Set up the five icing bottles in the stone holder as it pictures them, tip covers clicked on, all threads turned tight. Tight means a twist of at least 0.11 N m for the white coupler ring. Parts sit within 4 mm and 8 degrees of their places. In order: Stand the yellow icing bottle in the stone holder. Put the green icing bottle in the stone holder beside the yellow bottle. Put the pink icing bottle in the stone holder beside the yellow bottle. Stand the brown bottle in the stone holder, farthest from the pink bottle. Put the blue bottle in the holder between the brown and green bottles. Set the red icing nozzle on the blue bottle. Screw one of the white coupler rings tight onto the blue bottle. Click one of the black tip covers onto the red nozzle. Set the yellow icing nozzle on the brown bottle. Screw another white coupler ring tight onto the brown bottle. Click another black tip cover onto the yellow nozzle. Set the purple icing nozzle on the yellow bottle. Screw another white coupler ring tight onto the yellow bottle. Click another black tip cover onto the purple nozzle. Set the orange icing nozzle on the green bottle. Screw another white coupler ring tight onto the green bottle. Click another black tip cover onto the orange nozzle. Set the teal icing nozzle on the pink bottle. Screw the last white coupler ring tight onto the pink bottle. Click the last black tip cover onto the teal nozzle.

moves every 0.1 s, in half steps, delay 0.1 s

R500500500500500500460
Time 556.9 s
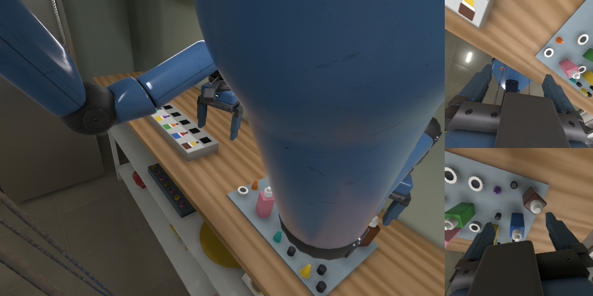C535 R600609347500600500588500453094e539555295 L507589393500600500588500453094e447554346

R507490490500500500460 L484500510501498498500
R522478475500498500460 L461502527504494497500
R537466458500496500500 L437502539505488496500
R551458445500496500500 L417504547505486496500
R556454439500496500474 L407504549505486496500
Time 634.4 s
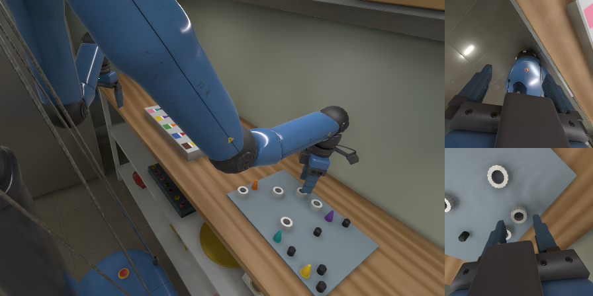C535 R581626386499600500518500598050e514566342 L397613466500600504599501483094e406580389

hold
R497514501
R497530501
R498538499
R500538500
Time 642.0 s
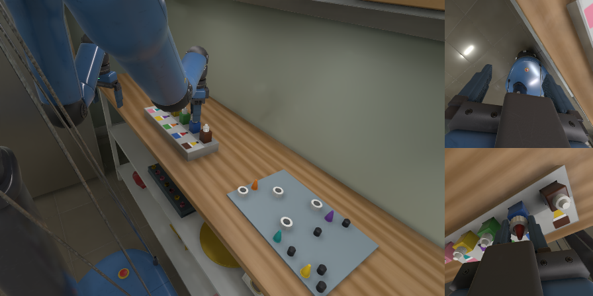C535 R485615457500600500521500402033e478555377 L396613466500600504599501483094e406580389

R496506498500610500500
R498506499500610500500
R498506499500610500500
R498506499500610500500
R498506499500610500500
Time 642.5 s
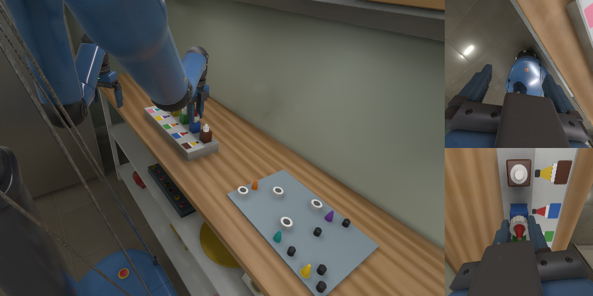C535 R485615457501600500426500433033e478555378 L396613466500600504599501483094e406580389

R498506499502604501500
R498506499502566501500
hold
hold
hold
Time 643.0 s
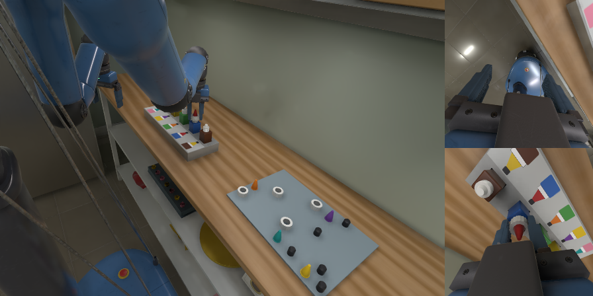C535 R485615457500600500401500486033e478555377 L396613466500600504599501483094e406580389

R498504499499500502510
R498504499499500502508
hold
hold
R500502500
hold
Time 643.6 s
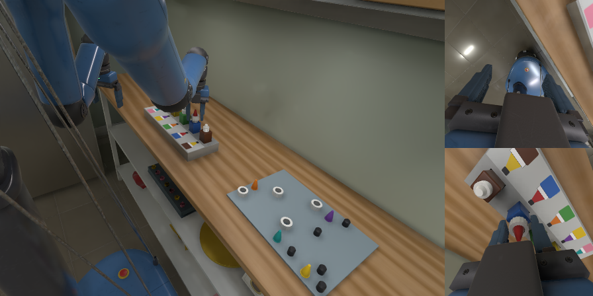C535 R485616457500600500401500486041e478555377 L396613466500600504599501483094e406580389

R500498500500476500500
R500498500500432500500
R500500500500402500500
R500500500500392500500
R500498500500390500500
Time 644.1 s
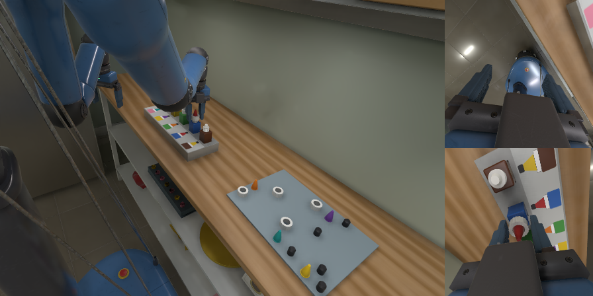C535 R485616457500600500417500445041e478555378 L396613466500600504599501483094e406580389

R500498500500390500500
R500498500500392500500
R500500500500392500500
R500500500502390501500
R500498500500390500500
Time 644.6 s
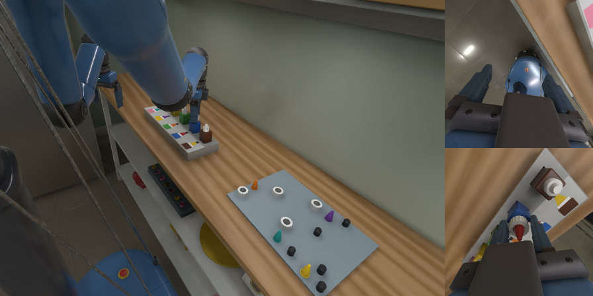C535 R485615457500600500505500400041e478555378 L396613466500600504599501483094e406580389

R500498500500390500500
R500500500500390500500
R500500500500392500500
R500500500500392500500
R500498500500390500500
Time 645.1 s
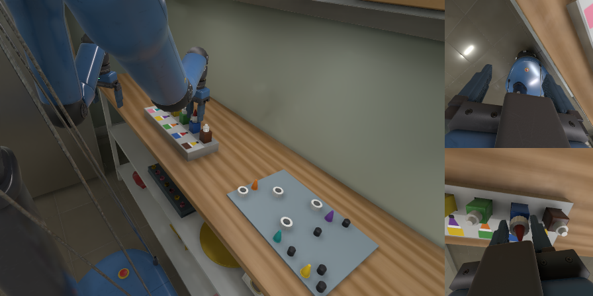C535 R485615457500600500589500455041e478555377 L396613466500600504599501483094e406580389

R501498498500390500500
R500498500500392500500
R500500500500392500500
R500500500500390500500
R500500500500390500500
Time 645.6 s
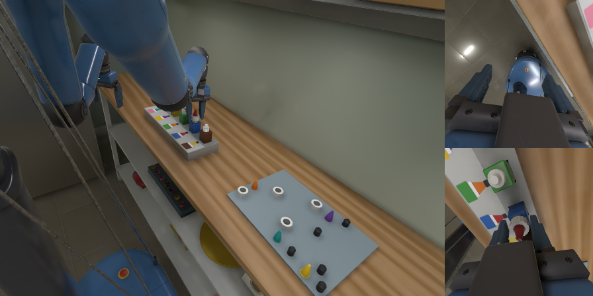C535 R485615457500600500584500554041e478555378 L396613466500600504599501483094e406580389

R500498500500390500500
R500498500500392500500
R500498500500416500500
R500500500500460500500
hold
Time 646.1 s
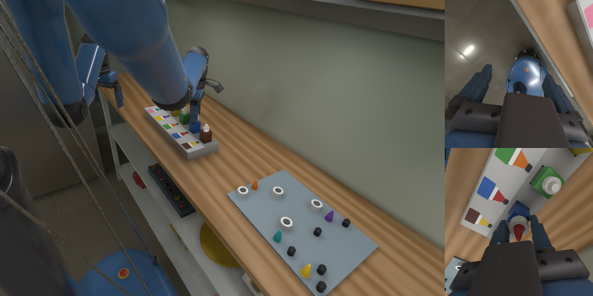C535 R485615457500600499503501600041e478554378 L396613466500600504599501483094e406580389

hold
hold
R500498500502500501488
hold
hold
hold
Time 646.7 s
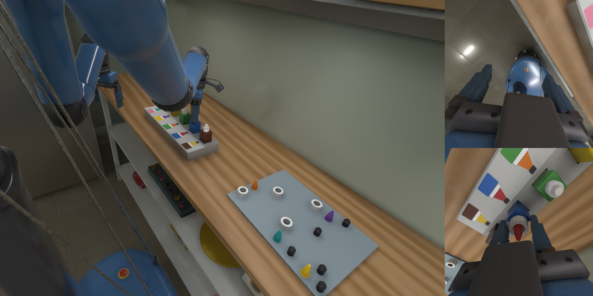C535 R485615457499600500499500600041e478555378 L396613466500600504599501483094e406580389

hold
hold
R500500500500524500500
R500500500498568499493
R501502498498600499504
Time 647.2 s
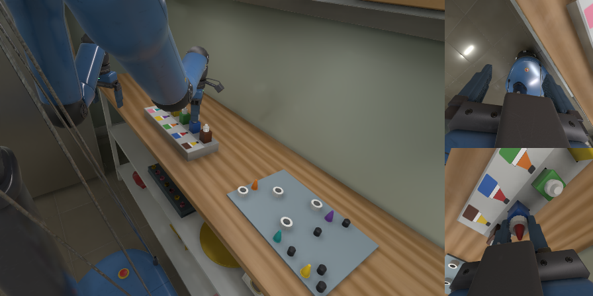C535 R485615457499600500506500600033e478555378 L396613466500600504599501483094e406580389

R501502498500608500500
R499502497500608500500
R498502499498610499500
R500502500498610499500
R500502500499610502500
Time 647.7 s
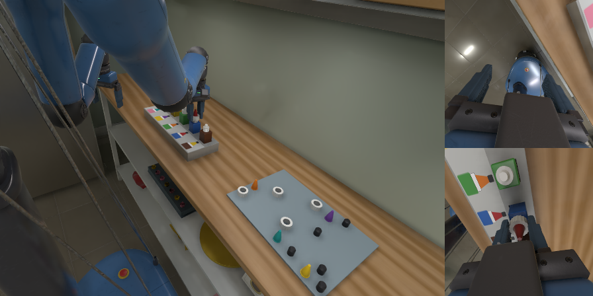C535 R485615457500600500587499549033e478555377 L396613466500600504599501483094e406580389

R501502498499608502500
R498502499500608500500
R498502499500610500500
R500502500501610503500
R500504500501610503500
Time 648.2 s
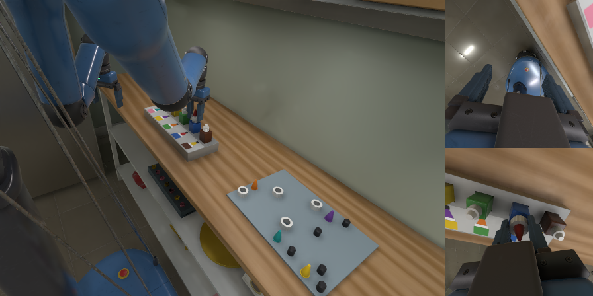C535 R485615457501600500586499449033e478555378 L396613466500600504599501483094e406580389

R500504500500610500500
R500504500500608500500
R500504500502608501500
R500504500502610501500
R500504500502610501500
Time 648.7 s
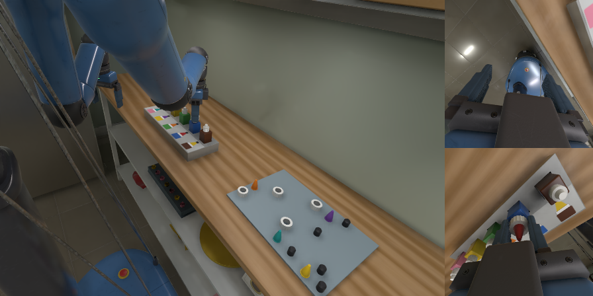C535 R485615457501600500500500400033e478554378 L396613466500600504599501483094e406580389

R500504500502610501500
R500504500500610500500
R500504500500610500500
R500504500500610500500
R500504500501584498500
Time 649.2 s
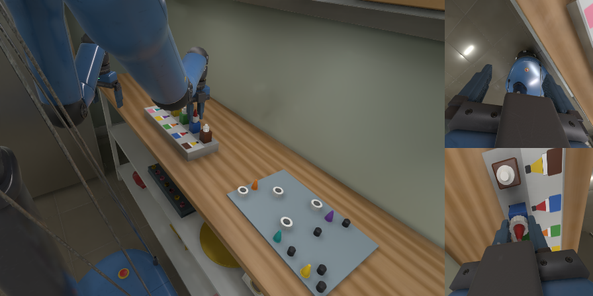C535 R485615457500600499413500450033e478554378 L396613466500600504599501483094e406580389

R500504500501540498500
hold
hold
R500504500500498500510
R500504500500498500508
hold
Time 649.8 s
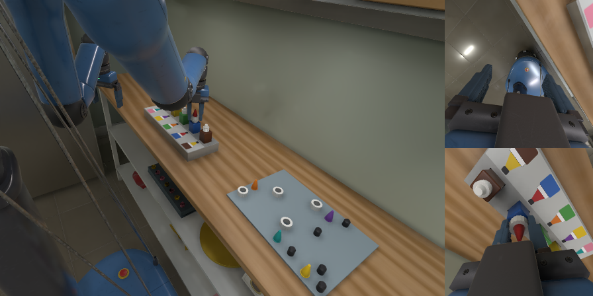C535 R485615457500600500401500487033e478554378 L396613466500600504599501483094e406580389

hold
hold
hold
R500498500502492501500
R501498498502454501500
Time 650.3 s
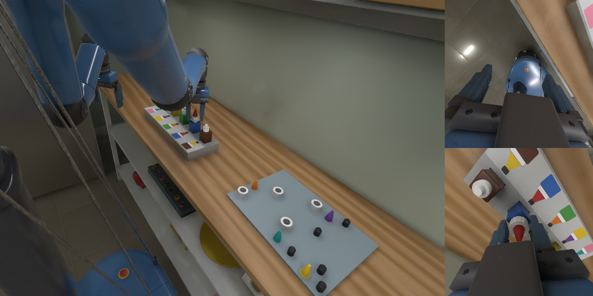C535 R485616457500600500401500485041e478554378 L396613467500600504599501483094e406580389

R501500498500412500500
R500500500500394500500
R499498502500392500500
R500498500501392498500
R500498500500390500500
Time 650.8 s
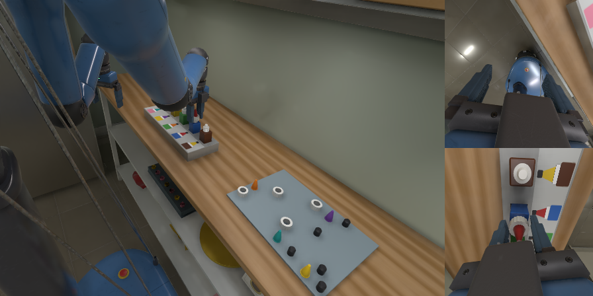C535 R485616457500600500446500416041e478555378 L396613467500600504599501483094e406580389

R500500500500390500500
R500500500500390500500
R501500498500390500500
R500498500500392500500
R500498500500392500500
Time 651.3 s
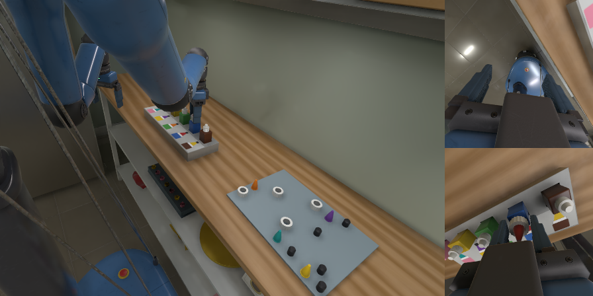C535 R485616457500600500546500411041e478555378 L396613466500600504599501483094e406580389

R500498500500390500500
R500500500500390500500
R500500500500392500500
R500498500500392500500
R500498500500390500500
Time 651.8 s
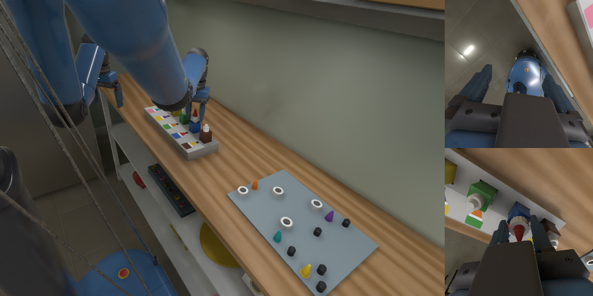C535 R485616457500600500600500494041e478555378 L396613466500600504599501483094e406580389

R500498500500390500500
R501500498500392500500
R501500498500392500500
R498500499500390500500
R500498500500390500500
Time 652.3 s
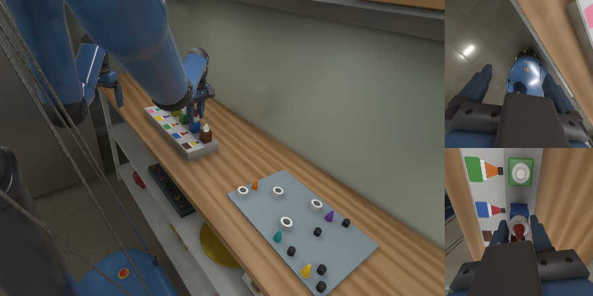C535 R485616457500600500555500584041e478555378 L396613466500600504599501483094e406580389

R500498500501398498500
R500498500501438498500
R498500499500480500500
hold
hold
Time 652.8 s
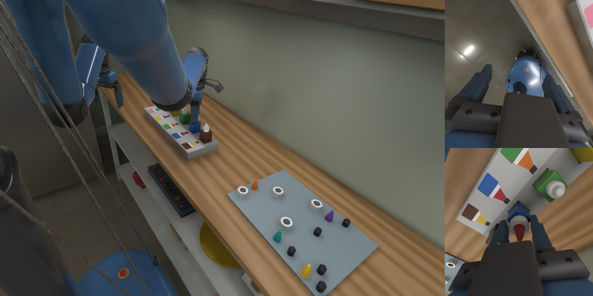C535 R485616457500600500499500600041e478555378 L396613466500600504599501483094e406580389

R500500500500500500487
hold
hold
hold
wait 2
R500498500500508500500
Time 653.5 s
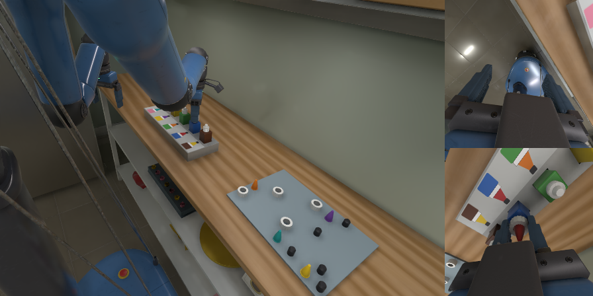C535 R485616457500600500499500600033e478555378 L396613466500600504599501483094e406580389

R500500500500546500494
R500500500500588500500
R500500500500606500500
R500500500500608500500
R500500500500608500500
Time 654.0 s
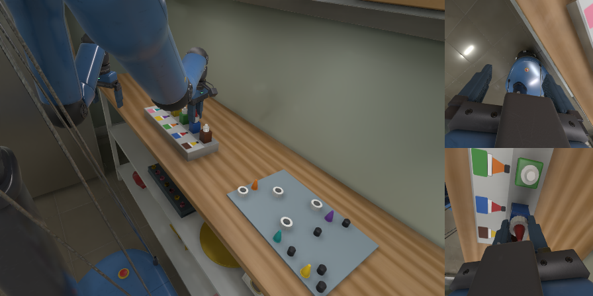C535 R485616457500600500560500580033e478554378 L396613466500600504599501483094e406580389

R501500498500608500500
R501500498500610500500
R500500500500610500500
R500502500500610500500
R500502500500608500500
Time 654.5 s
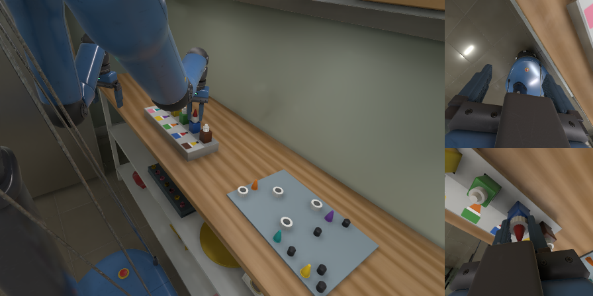C535 R485616457500600500599500488033e478554378 L396613466500600504599501483094e406580389

R500502500500608500500
R500502500500610500500
R500502500500610500500
R500502500500610500500
R500502500500610500500
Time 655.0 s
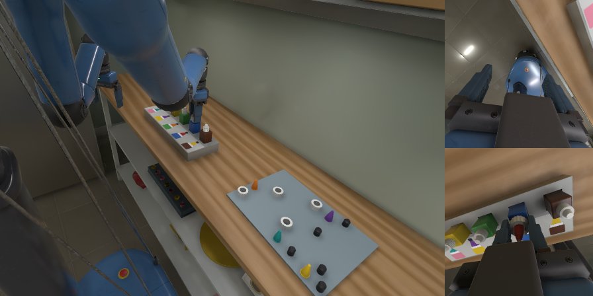C535 R485616457500600500540500408033e478554378 L396613466500600504599501483094e406580389

R500502500500610500500
R500502500500608500500
R500502500500608500500
R500504500500610500500
R500504500500610500500
